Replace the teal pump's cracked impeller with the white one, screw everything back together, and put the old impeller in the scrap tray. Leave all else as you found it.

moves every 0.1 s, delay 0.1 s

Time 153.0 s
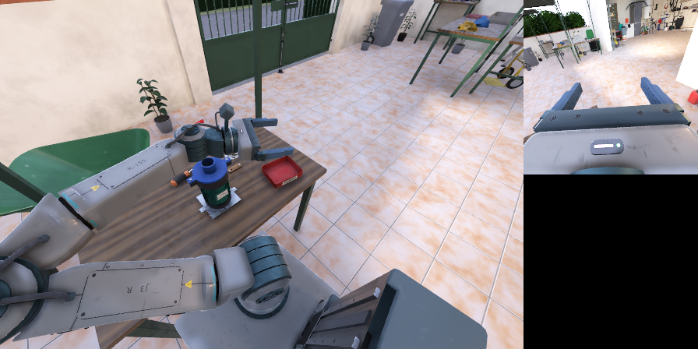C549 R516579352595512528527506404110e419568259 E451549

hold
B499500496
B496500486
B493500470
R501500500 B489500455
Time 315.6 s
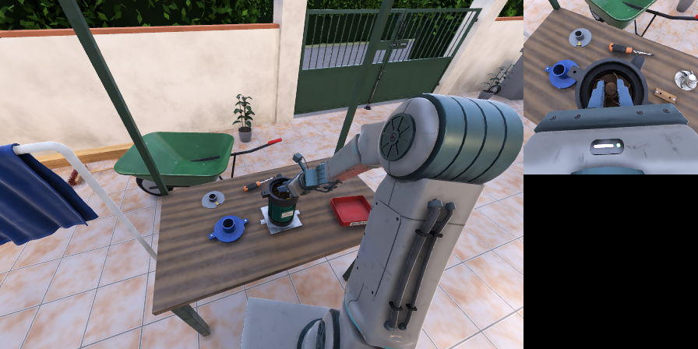C543 R520639381447571546566500575022e552530297 E507542

R500496499
R500490499
R500484499
R500478499
R501478499
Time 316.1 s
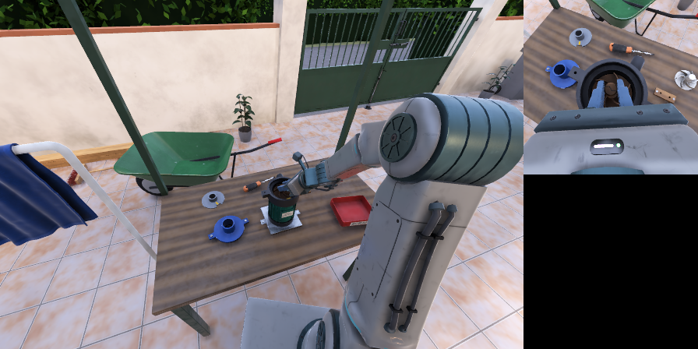C543 R520637381448572546566500575022e551529294 E507542

R504482501500501500500
R515478501499503499500
R528475501499506499500
R543479503498508499500
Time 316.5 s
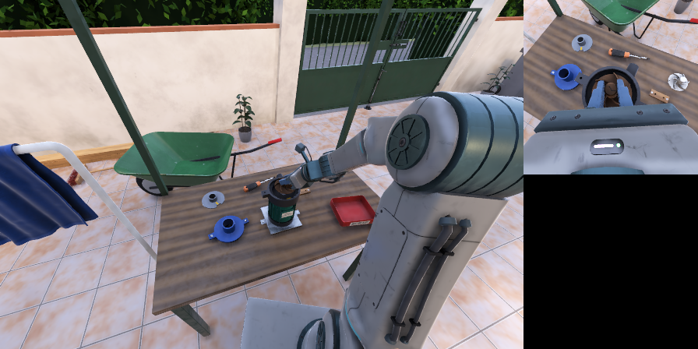C543 R522628381449572547567500574022e549526288 E507542

R553487504498510499500
R558497504498512498500
R558504504498514498500
R557511504498514498500
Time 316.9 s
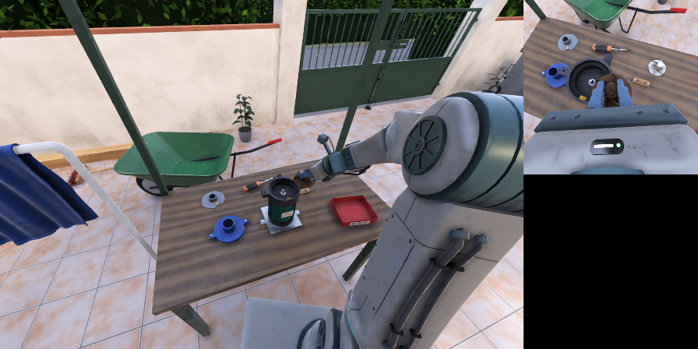C543 R542622382457574551577500564022e550525284 E507542

R557516505499515499500
R556520505500516499500
R554524504500516499500
R552527504501516499500
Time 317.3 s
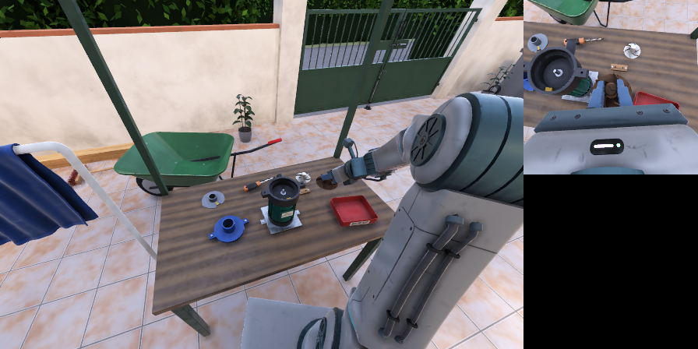C543 R565628384469576558588500547022e556527288 E507542

R551530504501516499500
R548533503502515500500
R546536503502514500500e531518518
R543539503502514500500
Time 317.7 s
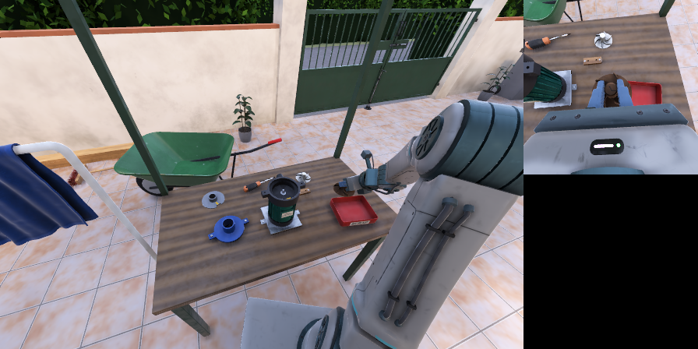C543 R586640386483575564596499526022e565532296 E507542

R541540503502513500500
R536541502503511501500
R531541502503509501500
R521534501502506500500
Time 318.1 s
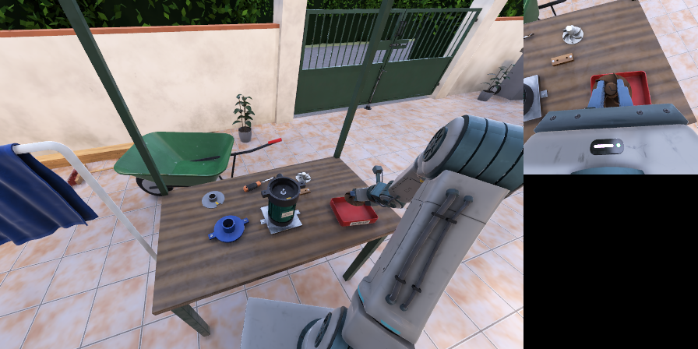C543 R603656387495573568600499509022e578541304 E507542

R511525501501504499500
R504512500
hold
R500499500
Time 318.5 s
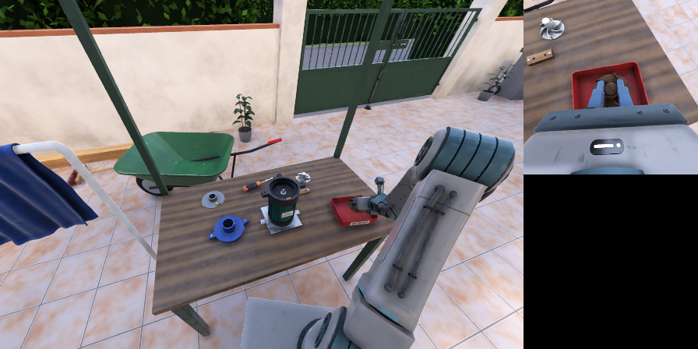C543 R608667388499572570600499502022e582549311 E507542

hold
R500501501
R500506500500500501500
R499513500
R500521500
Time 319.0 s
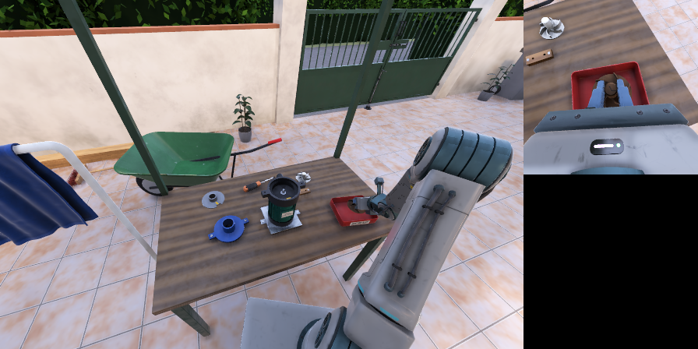C542 R608668388499572570600499502022e583549312 E507542

R499525500
R500522500
R499516500
R500512500
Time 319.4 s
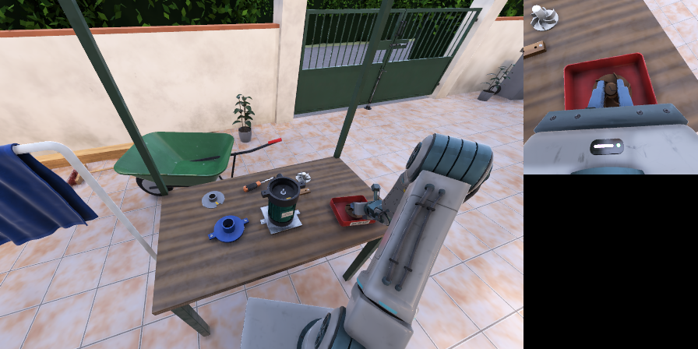C543 R608677388499572570600500502022e585555317 E507542

R500510500
R500506500
R500503500
R500503500500500500500
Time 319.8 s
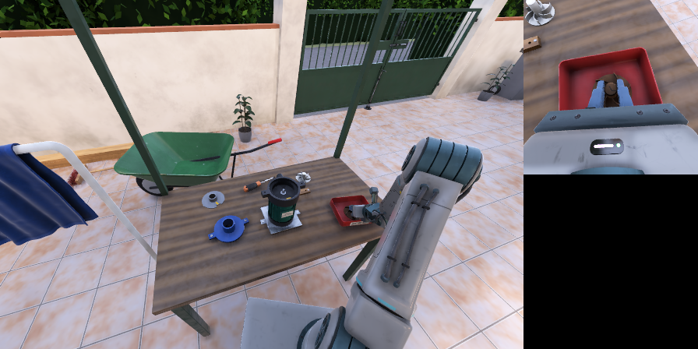C542 R608680388499571570600500502022e586558319 E507542

hold
R500503500500500500526
hold
hold
hold
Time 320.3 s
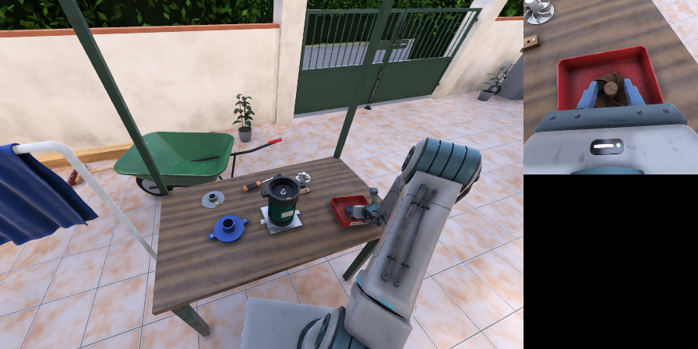C543 R608681388499571570600500502048e586559319 E507542

hold
hold
R500490496
R500478491
R498465488
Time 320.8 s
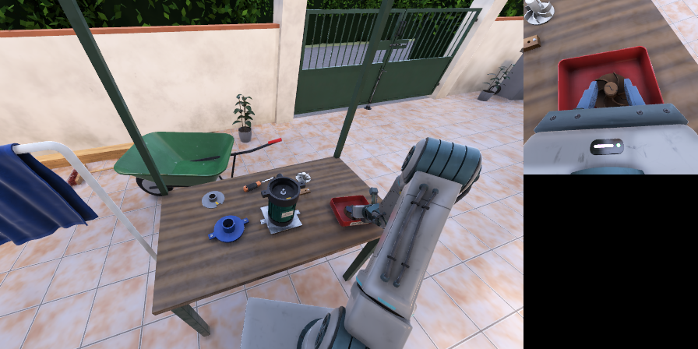C543 R608680387499571570600500502048e585558319 E507542

R494460491500499500500
R482462510501496500500
R471470529501494501500
R463481543501492501500
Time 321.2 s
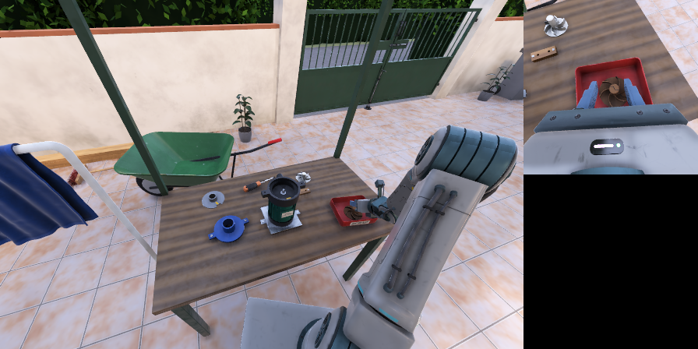C542 R605665386497571571600500504048e581547310 E507542

R463488546502492501500
R463493547502491501500
R463495548503490501500
R463497549503490501500
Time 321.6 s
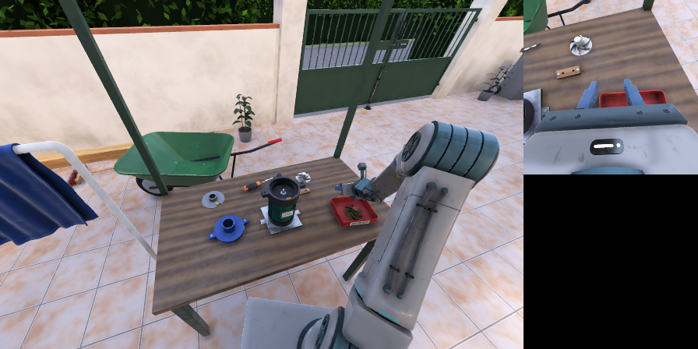C543 R590659404488569571599501516048e577548314 E507542

R464500548504491501500
R465504548504491501500
R466507548504491501500
R467511547503492500500
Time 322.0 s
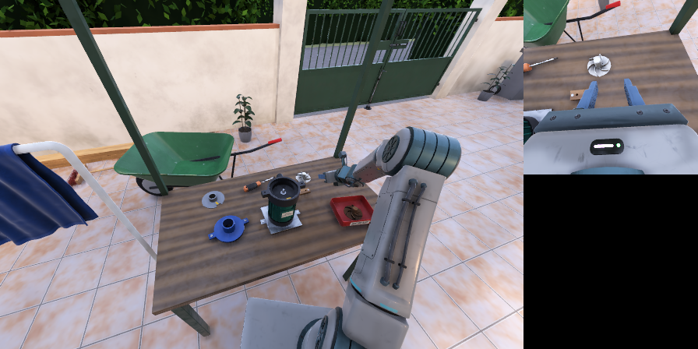C542 R576659424477566572596501529048e575556323 E507542

R470514543503494500500
R478516532503496500500
R488516521
R496510510
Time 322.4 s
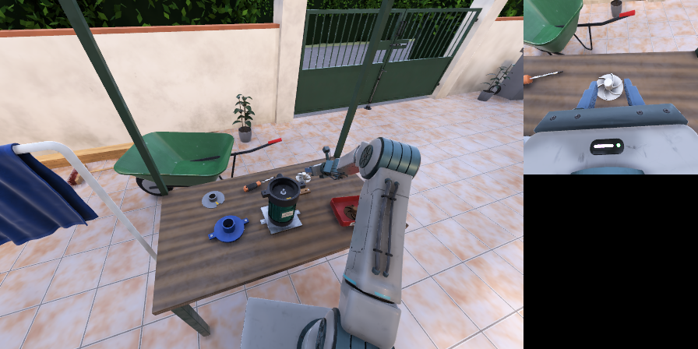C543 R563665441470563572592500538048e572568334 E507542

hold
hold
hold
hold
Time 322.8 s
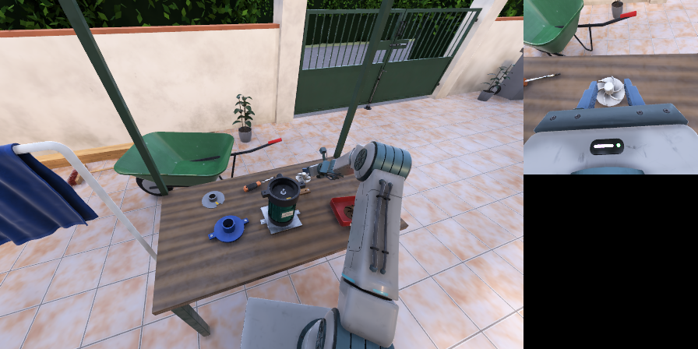C542 R562667444470562572592500538048e572571336 E507542

hold
R498505502500499500500
R496512504
R493520507
R491522509
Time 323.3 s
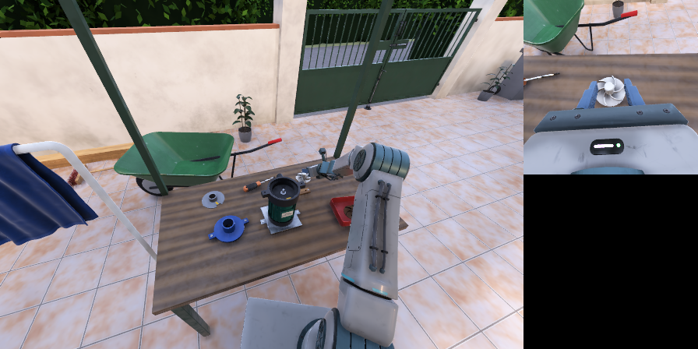C543 R562670444470562572592500539048e572573337 E507542

R492522509
R494519508
R497515507
R498512505
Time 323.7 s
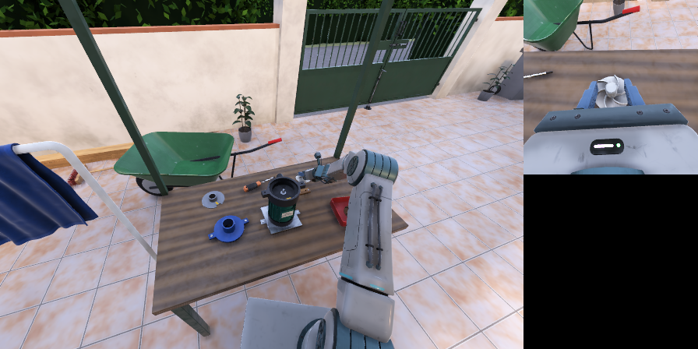C543 R559678448470562572592500539048e571581341 E507542

R499506503
hold
hold
R500500500
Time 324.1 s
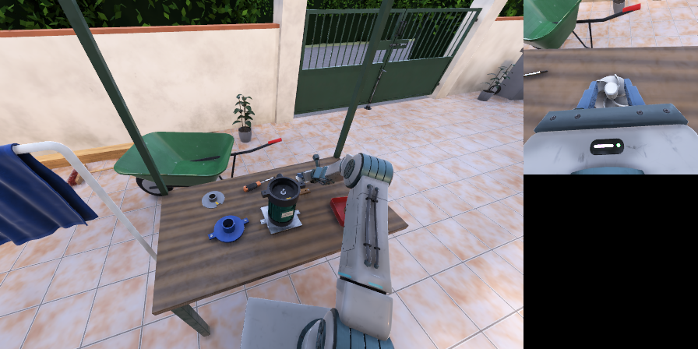C543 R558682449470562572592500539048e571585343 E507542

R500500500500500500460
R500500500500500500460
R500500500500500500466
hold
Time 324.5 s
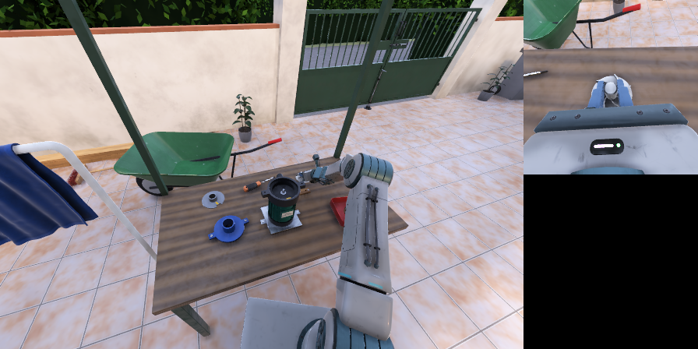C543 R558682449470562572592500539022e571585343 E507542

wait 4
R500490499
R499478497500499500500
R495463490500497500500
R490457482499495500500
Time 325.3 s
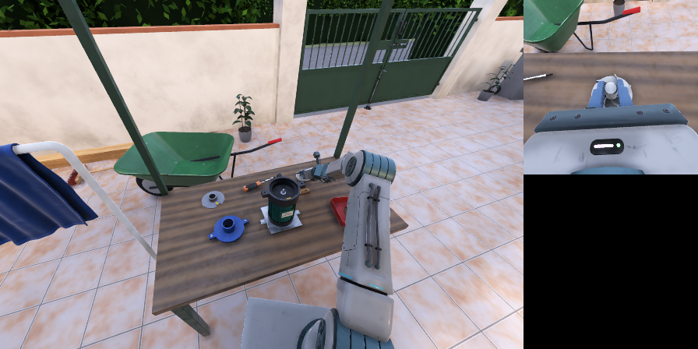C543 R558676448469562572592500540022e571581341 E507542

R486452476499494500500
R483452472499493500500
R482454469499492499500
R481456467499491499500
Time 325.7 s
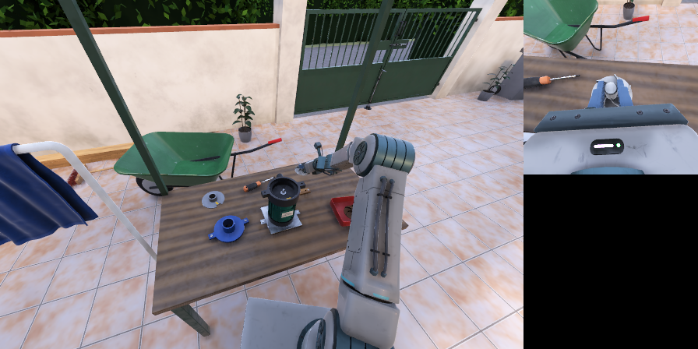C543 R552657438463563568588500547022e568564333 E507542

R480458465499491500500
R479460463499490500500
R478463461499490500500
R476465459499490500500
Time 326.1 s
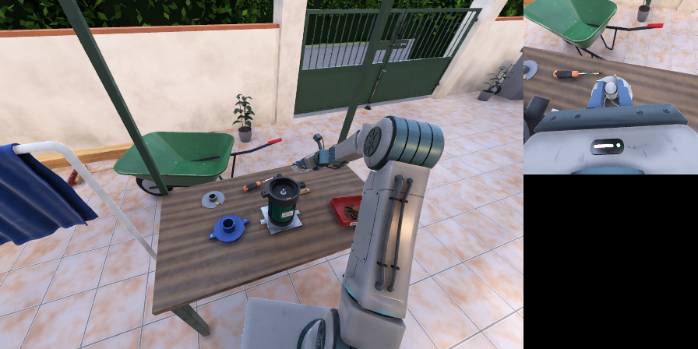C543 R544640424455564563581499558022e563548321 E507542

R475468457500490501500
R474471455500490501500
R473476453500490501500
R472482452500491500500
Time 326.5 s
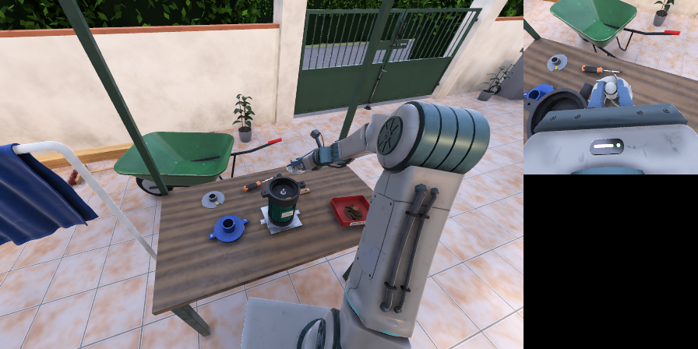C543 R534627406447564556573500569022e558536306 E507542

R472491451501492501500
R473500452501493501500
R479512461500494501500
R484521472500495501500
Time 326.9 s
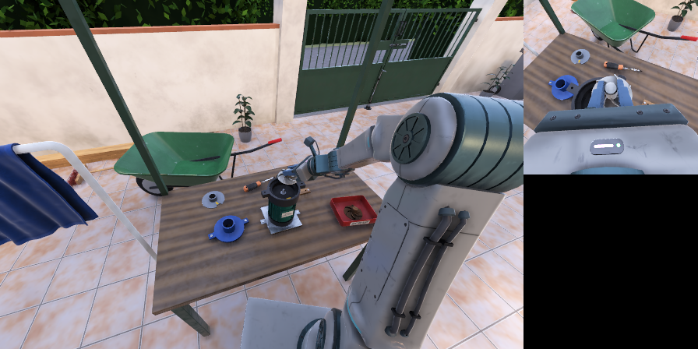C542 R523624386441562551565499576022e553528293 E507542

R492524486
R497519495500499500500
R499511499
hold
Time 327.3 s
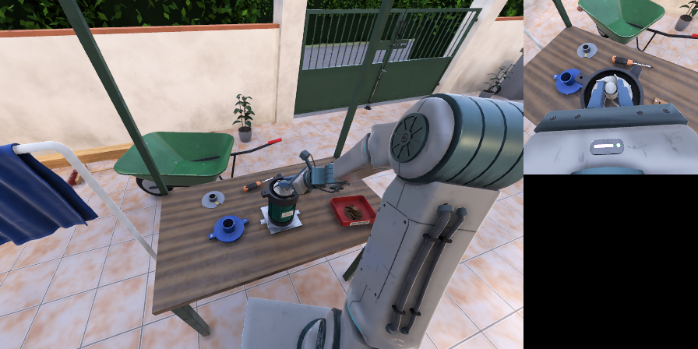C543 R520632381439562549563500578022e554529294 E507542

hold
hold
R500501501500503500500
R500503501500505500500
R500507500
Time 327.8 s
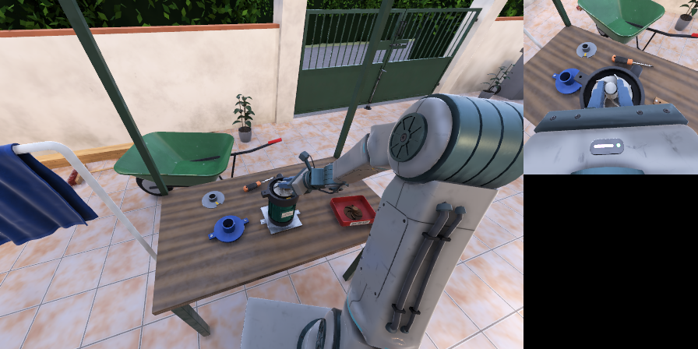C543 R520633381440562550564500577022e554529295 E507542

R500509500
hold
R500502500
hold
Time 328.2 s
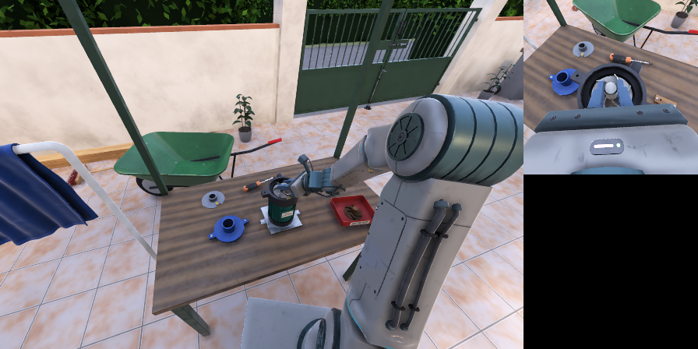C543 R520636381441562552566500575022e554530296 E507542

hold
R500503500
R500506500
R500508500
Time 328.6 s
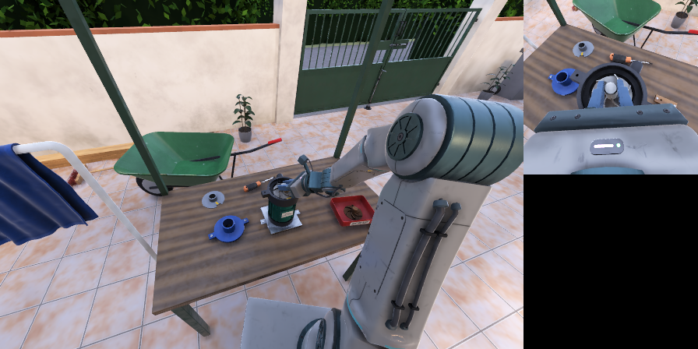C542 R520637381441562552566500575022e554530297 E507542

R500508500
R500508500
R500508500
R500509500
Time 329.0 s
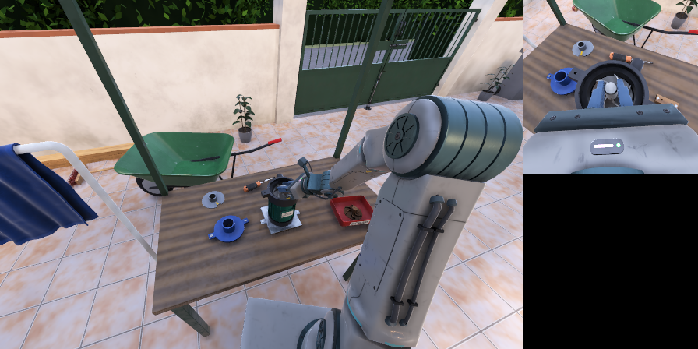C542 R520638382441561552566499575022e555531299 E507542

hold
R500509500499501499500
hold
hold
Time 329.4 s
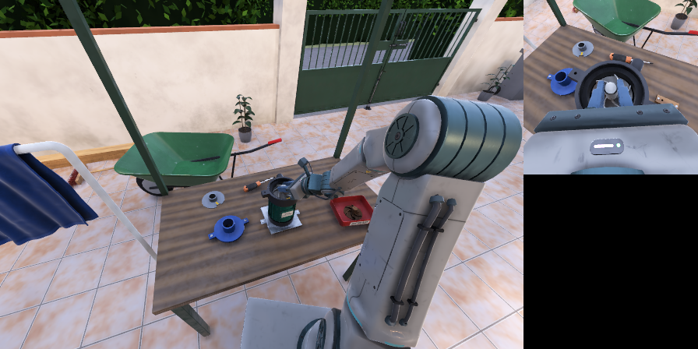C542 R520638382441561553566500575022e555531299 E507542

R500504500
R500499500
R500498500
hold
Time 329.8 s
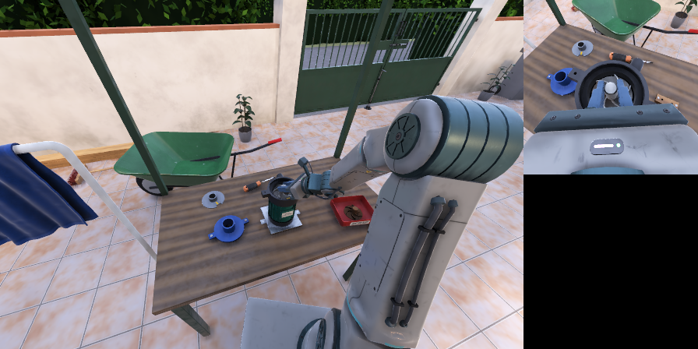C543 R520638381441562552566500575022e555531298 E507542

hold
hold
R500504500
R500508500
R500510500
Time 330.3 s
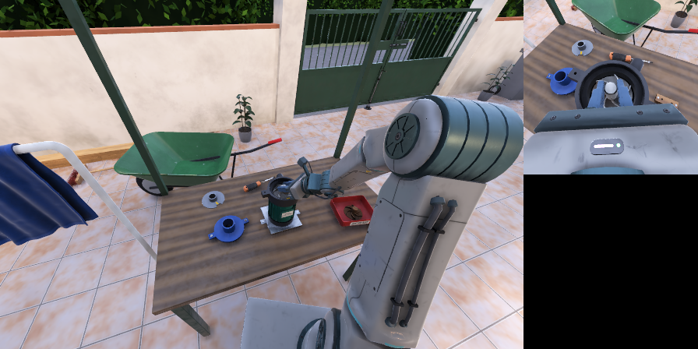C542 R520638381441562552566500575022e555531298 E507542

R501513500
R500514500
hold
hold
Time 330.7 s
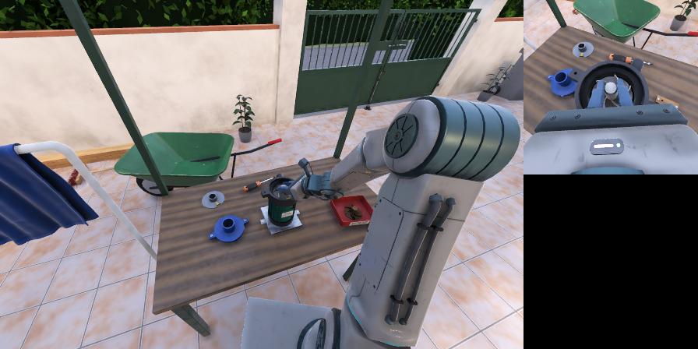C542 R520639382440560553566500575022e555532300 E507542

R500510500
R500506500
R500502500
R500499500
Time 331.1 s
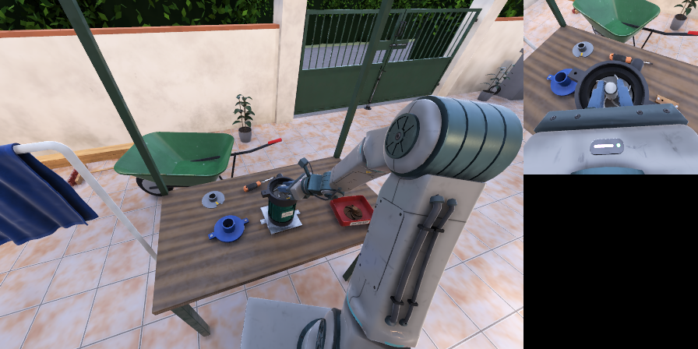C542 R520638381441561553566500575022e555531299 E507542

hold
hold
R501499500
hold
R500499500500500500526
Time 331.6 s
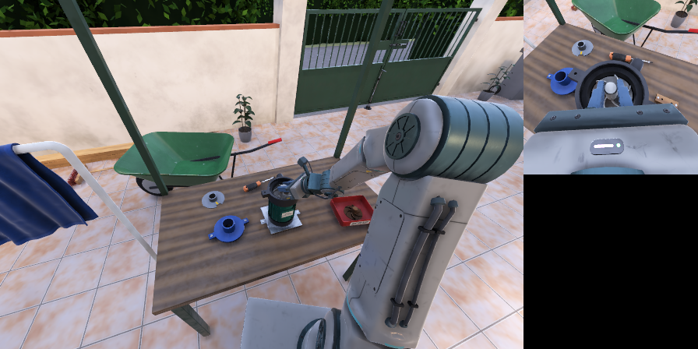C543 R520638381442562552566500575022e555531298 E507542

R500500500
hold
hold
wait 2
R504491497500500500518
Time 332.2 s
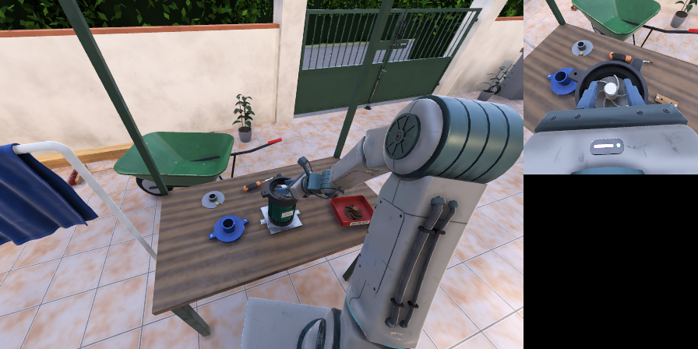C543 R520638381442562552566500575048e555531298 E507542

R507480493
R508467490
R502463491500499500500
R481474501500497499500
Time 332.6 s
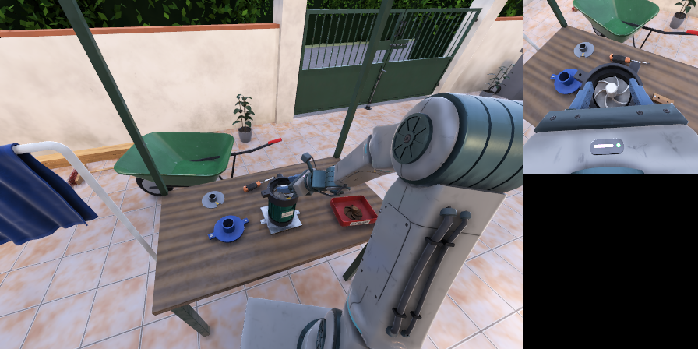C543 R522631379442562552566500575066e553527291 E507542

R459490511499495499500
R445505519499493499500
R445512520499493499500
R446516519499492499500
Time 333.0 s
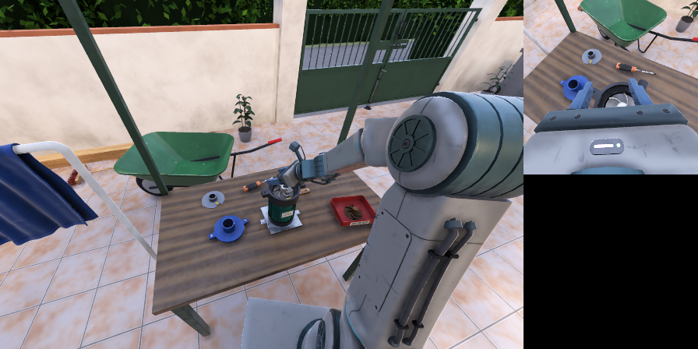C543 R509625382439563548562500579066e549527290 E507542

R447519519499492499500
R448521518500491499500
R449523518500491499500
R449525517500491499500
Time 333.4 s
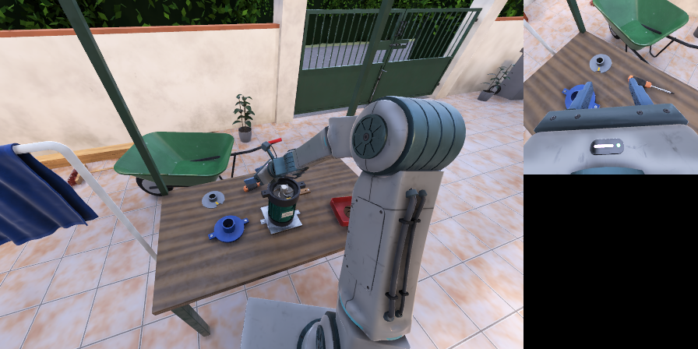C543 R487632390435565539552500586066e546534305 E507542

R450528517500491499500
R452530517500491500500
R454532516500491500500
R456535515500492500500
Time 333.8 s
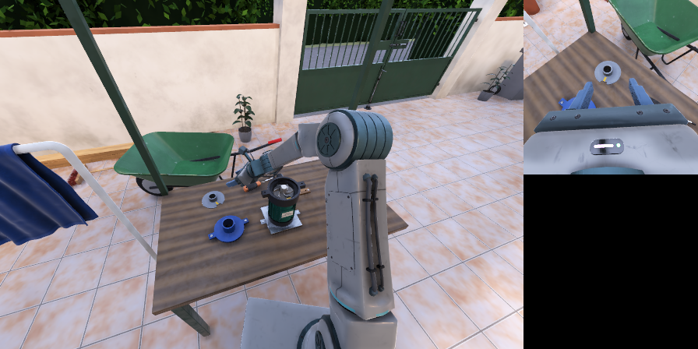C542 R466644397431566530540499592066e538546322 E507542

R458537514500493500500
R462540513500494501500
R467541511500495501500
R477534508500496501500
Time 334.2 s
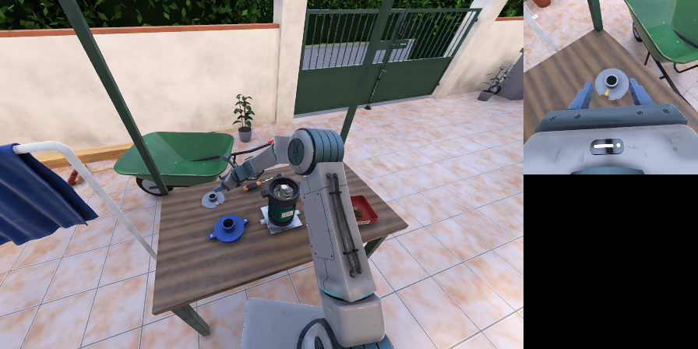C543 R449659402428566522530500596066e528562335 E507542

R486524504
R494512502501499500500
hold
hold
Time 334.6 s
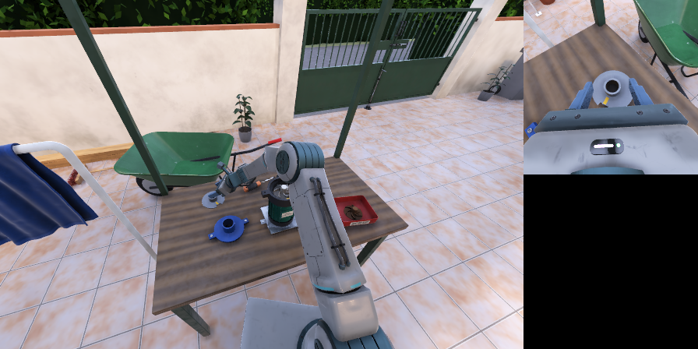C543 R441670404427565519526500597066e523572340 E507542

hold
hold
R497509501
R493518502
R490527503
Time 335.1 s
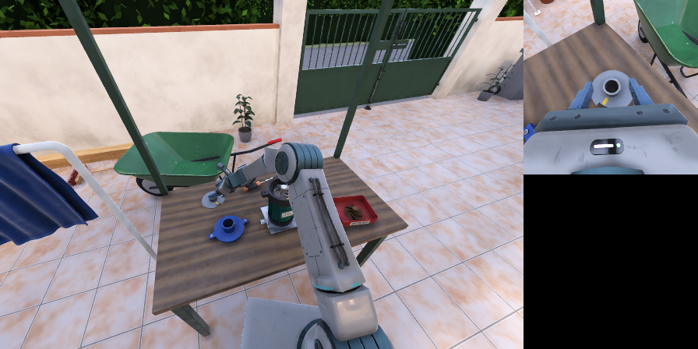C542 R440672405427566519526500597066e523573341 E507542

R489528503
R490525502
R492518502
R496509501
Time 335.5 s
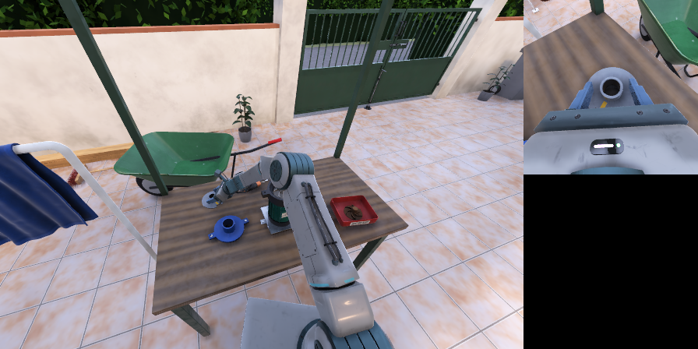C543 R436682406427566519525500597066e520583344 E507542

hold
hold
hold
R500500500500500500460
R500500500500500500460
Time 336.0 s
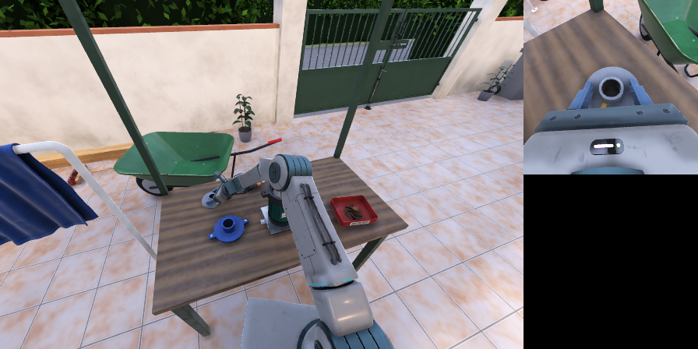C543 R436684406427565519526500597046e520585345 E507542

R500500500500500500460
R500500500500500500490
R500500500500500500490
R500500500500500500490
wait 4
R501490500
R504479499500501500500
R512465496500502500500
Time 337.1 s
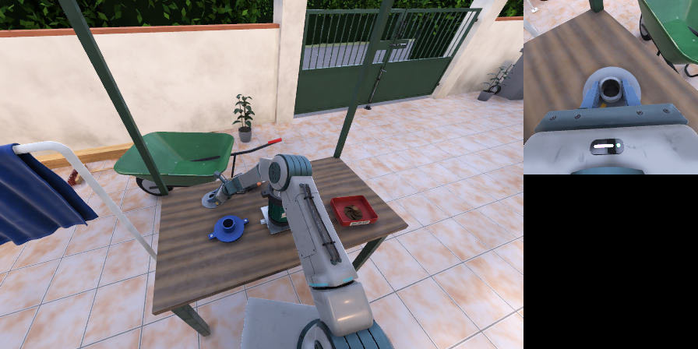C543 R436683406427566519526500597040e520584345 E507542

R520457494500504499500
R527452492499505499500
R531453490499505499500
R535456490500505500500
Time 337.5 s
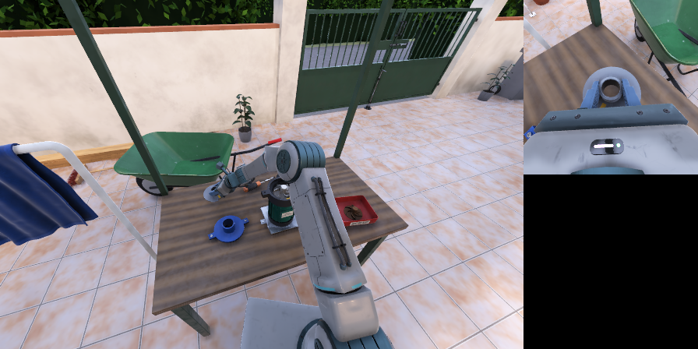C543 R443667404429566523531500595040e525569339 E507542

R536457489500506500500
R538459488499506500500
R539461488499507499500
R542463488500507499500
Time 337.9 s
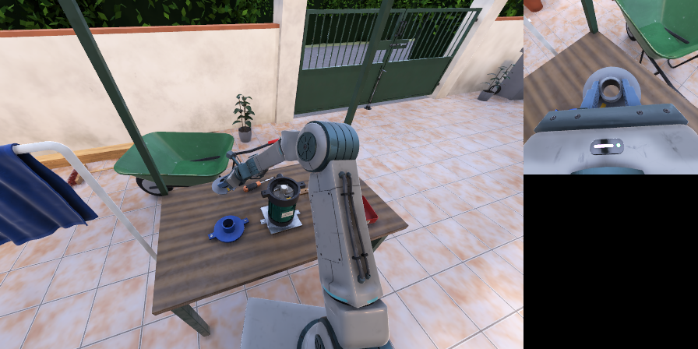C543 R457649400431566529538500592040e534551327 E507542

R543464487500507500500
R545467487500507500500
R547470487500507500500
R548473486500507500500
